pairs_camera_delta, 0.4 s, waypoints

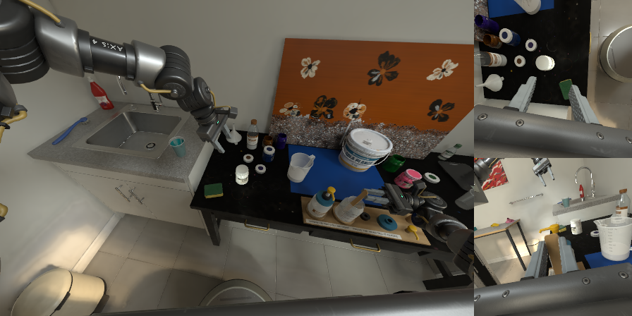R 510 143 619, -98 -16 11, 19 -69 70, 21. L -45 -56 579, 33 53 78, -39 83 -40, 55. Base. Head -3 46. Camera 747, 0 -69 -72

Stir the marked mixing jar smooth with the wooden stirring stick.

R: position x=+12 y=+1 z=-4 rotation rx=-1.6 ry=+5.2 rz=-4.6 grip=-7 | L: position x=+0 y=+0 z=+0 | base forward=+0 left=+0 turn_left=+0.0
